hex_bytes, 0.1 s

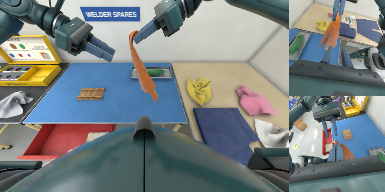R -20 120 323, -83 56 1, 0 -1 100, 2. L -114 162 303, 82 57 0, 0 0 -100, 30. Base. Head 0 52. Camera 1336, 0 78 62, 100 0 0

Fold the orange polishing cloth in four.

800800800800800800FFF8017FD7F7800800800BA4800800800800800
